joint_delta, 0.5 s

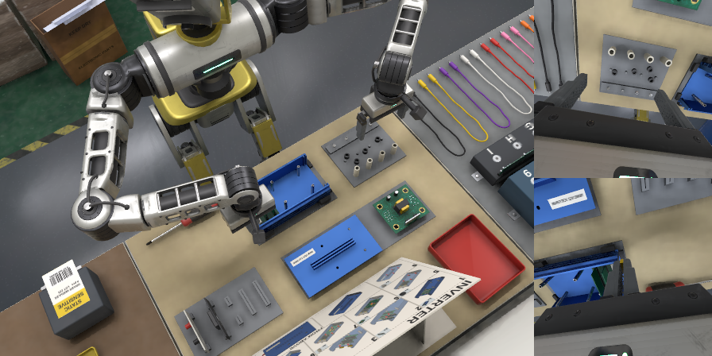R joints 86 32 -86 107 -93 93 -108, 407 -93 90, 0 0 -100, 5 -100 0, 4. L joints 99 76 -94 124 -85 93 -132, 345 305 121, 0 0 -100, 0 -100 0, 110. Torso joints 347. Base. Camera 835 -209 1155, -43 17 -89, 48 87 -7

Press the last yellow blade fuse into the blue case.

R477465483549475486584496 B500500500
